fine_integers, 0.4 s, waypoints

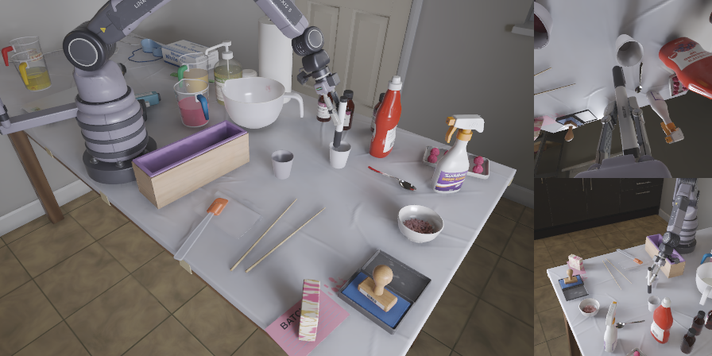R 372 478 178, 45 23 -87, -30 95 9, 17. Camera 983 -146 633, -66 44 -61, 55 83 0
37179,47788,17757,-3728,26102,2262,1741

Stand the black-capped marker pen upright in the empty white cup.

34479,51393,17127,-4927,25344,1561,49
